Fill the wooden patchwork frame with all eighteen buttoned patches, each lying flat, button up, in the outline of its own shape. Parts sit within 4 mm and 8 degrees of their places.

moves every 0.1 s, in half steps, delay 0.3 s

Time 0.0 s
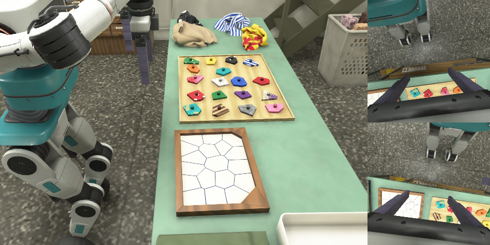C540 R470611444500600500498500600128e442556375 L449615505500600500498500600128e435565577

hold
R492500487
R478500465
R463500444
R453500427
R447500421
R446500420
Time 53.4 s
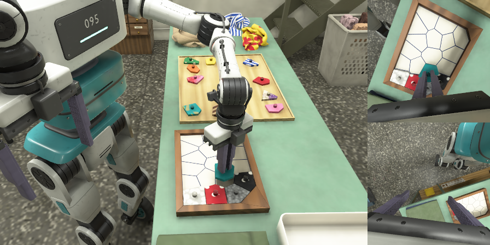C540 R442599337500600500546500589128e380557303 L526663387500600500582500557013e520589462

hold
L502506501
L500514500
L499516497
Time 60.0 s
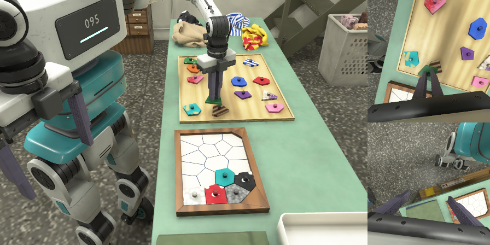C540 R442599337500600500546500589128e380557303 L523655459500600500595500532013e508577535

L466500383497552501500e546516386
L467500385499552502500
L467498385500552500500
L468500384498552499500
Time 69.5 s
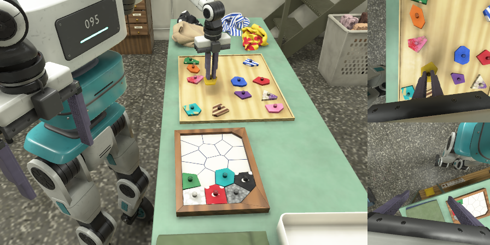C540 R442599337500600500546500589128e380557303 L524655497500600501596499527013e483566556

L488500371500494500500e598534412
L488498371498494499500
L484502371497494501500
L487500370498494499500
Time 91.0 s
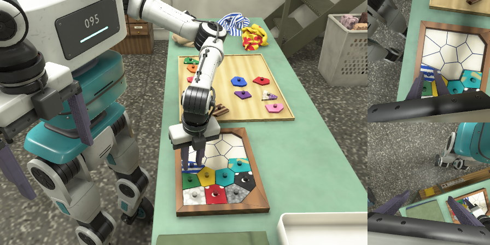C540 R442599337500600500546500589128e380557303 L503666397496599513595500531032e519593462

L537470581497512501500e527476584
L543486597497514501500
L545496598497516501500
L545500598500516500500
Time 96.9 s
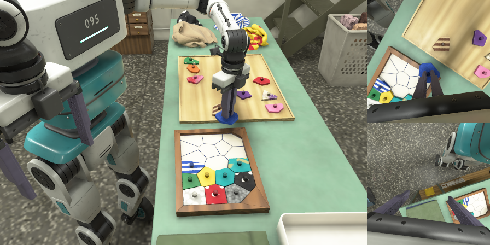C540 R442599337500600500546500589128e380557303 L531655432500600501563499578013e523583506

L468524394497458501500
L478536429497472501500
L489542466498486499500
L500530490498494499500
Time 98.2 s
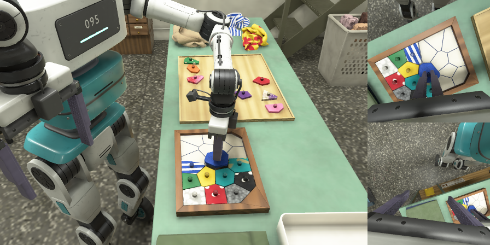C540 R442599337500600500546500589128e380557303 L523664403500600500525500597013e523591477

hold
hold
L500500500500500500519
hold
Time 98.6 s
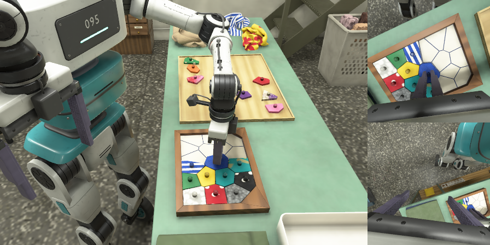C540 R442599337500600500546500589128e380557303 L523667402500600500525500597013e523592476

hold
hold
hold
hold
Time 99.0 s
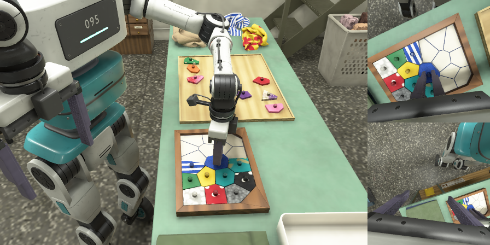C540 R442599337500600500546500589128e380557303 L523667402500600500525500597032e523592476

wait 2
L501476506500502500500
L502452516500508500510
L507452553500524500500e513468555
L513468591500542500500
L516484612500552500500
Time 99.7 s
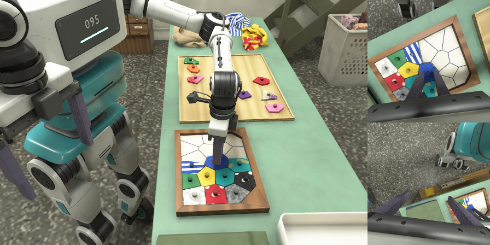C540 R442599337500600500546500589128e380557303 L523662403500600500528500596032e523590478

L515494617500554500500
L514500618502556501500
L514502621502556501500
L516502619502556501500
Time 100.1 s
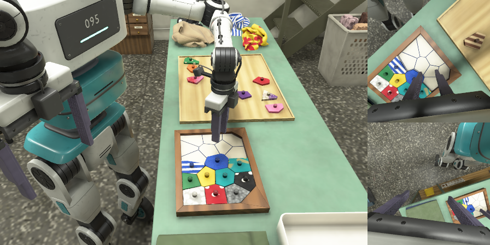C540 R442599337500600500546500589128e380557303 L526657429501600499564500577042e524585501

L516502619502556501500e455470602
L515504617502554501500e450468592
L513508608502552501500
L509518583502540501500
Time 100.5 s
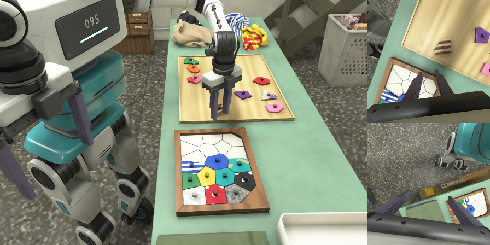C540 R442599337500600500546500589128e380557303 L529657455500600499590500544042e515580525

L506526555501526498500
L505518525501512498500
hold
L502500501
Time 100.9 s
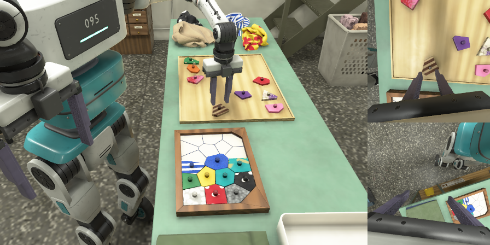C540 R442599337500600500546500589128e380557303 L531661471500600499598500519042e505576539

hold
L500502500
L501516498
L501530498500500500488
L500532500
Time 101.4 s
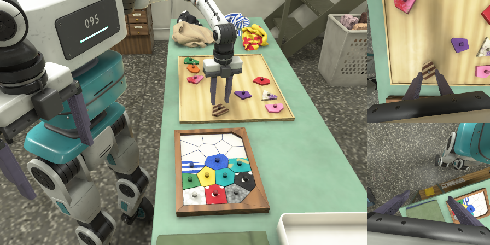C540 R442599337500600500546500589128e380557303 L531662471500600500598500519042e505576539

L500526500
L500514500
hold
hold
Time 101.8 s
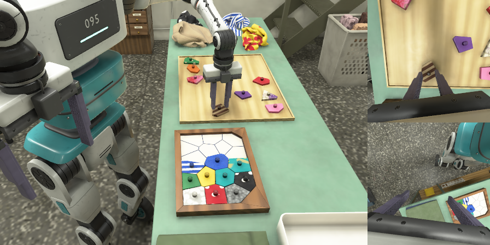C540 R442599337500600500546500589128e380557303 L531668471500600500598500519030e506578538

L499500502500500500470
hold
L500500500
hold
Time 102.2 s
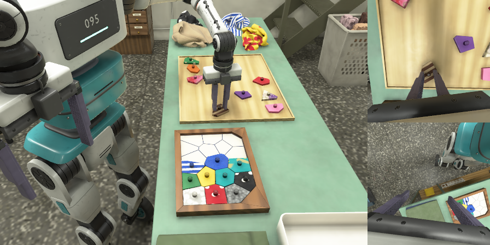C540 R442599337500600500546500589128e380557303 L531668471500600500598500519014e506578538

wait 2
L499472497500502500500
L501444488500504500500
L506436458500510500500
L509448426502520501500
L514468405502526501500e557504423
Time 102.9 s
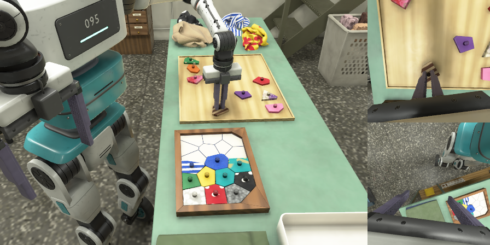C540 R442599337500600500546500589128e380557303 L531664470500600500598500518013e505577539

L514486398500528500500
L513496395498528499500
L514500394498528499500
L514502394498528499500
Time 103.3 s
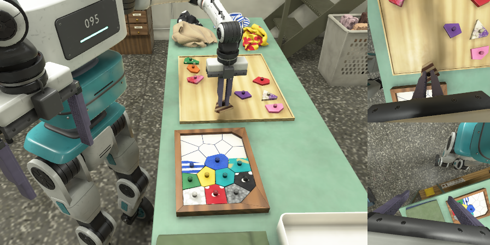C540 R442599337500600500546500589128e380557303 L534655451500600500600500500013e517578523

L514504394498528499500
L513512395498528499500
L512524404498526499500
L508538435499518497500
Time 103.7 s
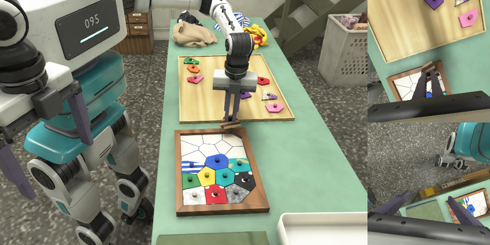C540 R442599337500600500546500589128e380557303 L537655431499600500598501481013e524581501

L504544469499510497500
L502530489
hold
hold
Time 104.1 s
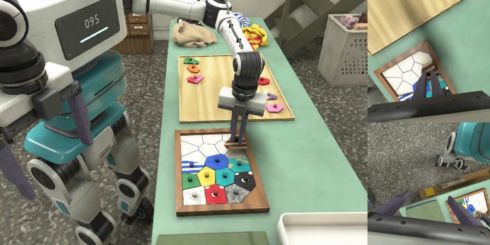C540 R442599337500600500546500589128e380557303 L539662413500600501593500464013e525585486

hold
hold
L502508501
L503516499e499500497
L502518497
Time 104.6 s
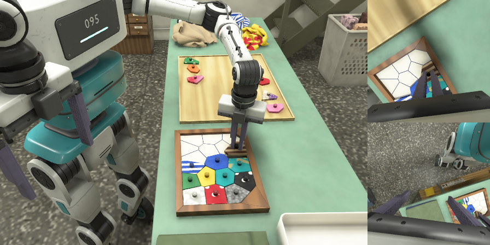C540 R442599337500600500546500589128e380557303 L539663413500600500593500464013e525586486

L502512494
L501508498
hold
L500502500
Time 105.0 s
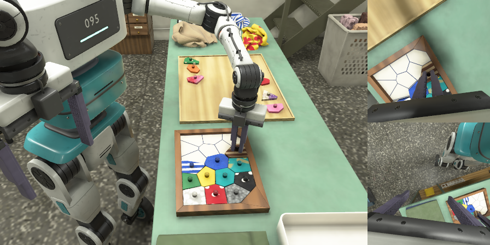C540 R442599337500600500546500589128e380557303 L539667412500600500593500464013e525586485

hold
L500502500500500500519
hold
hold
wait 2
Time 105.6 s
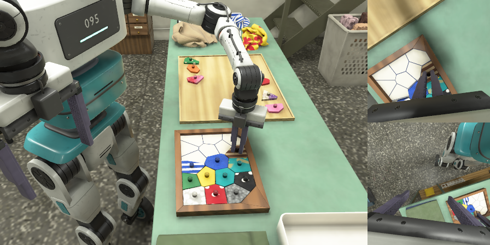C540 R442599337500600500546500589128e380557303 L539667412500600500593500464013e525587485

hold
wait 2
L498472506
L495446521500502500510
L487450561500504500500
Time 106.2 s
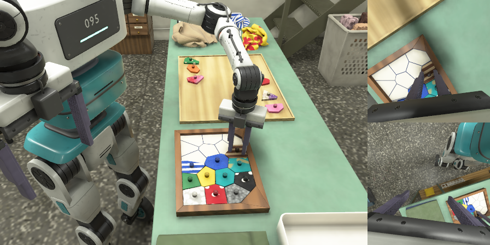C540 R442599337500600500546500589128e380557303 L539667412500600500593500464032e525587485

L475470601500506500500
L470486622502508501500
L469496627501508503500
L468500628501508503500e458478622
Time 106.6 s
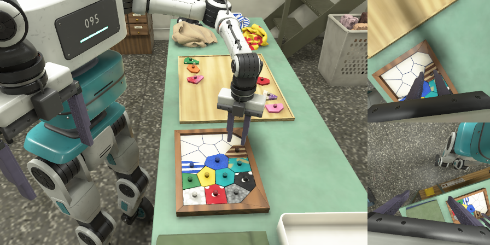C540 R442599337500600500546500589128e380557303 L537658421501600500593499462033e525582499

L468502628502508501500
L468502628502510501500
L468502628502510501500
L469500627502508501500
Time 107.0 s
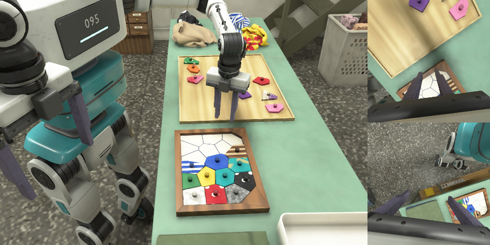C540 R442599337500600500546500589128e380557303 L530657449501600499590499457042e515578525

L468500626502508501500
L468500626501508503500
L469500627501508503500
L469500627502508501500
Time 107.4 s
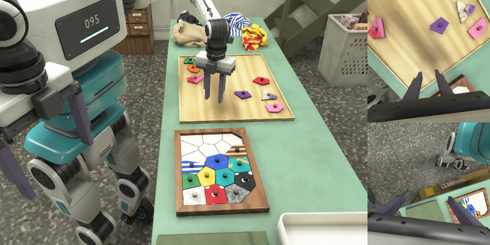C540 R442599337500600500546500589128e380557303 L523657476501600500587499451042e495572548

L468502626502510501500e381458543
L471504625502510501500e389464528
L472506619500508500500
L477518594502506501500
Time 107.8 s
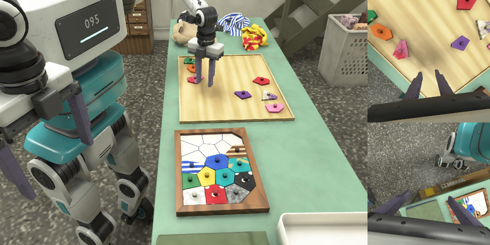C540 R442599337500600500546500589128e380557303 L515657507500600500583500444042e469562560

L484526562502504501500
L494520530
L499506509
hold
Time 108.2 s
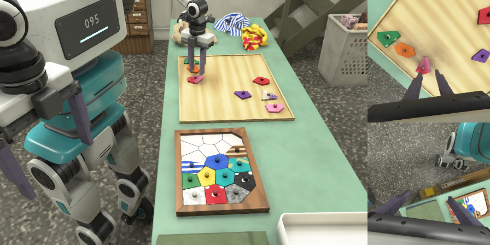C540 R442599337500600500546500589128e380557303 L511660527500600499580500441042e455556562

hold
L500516500
L500532500501500498488
L501532498
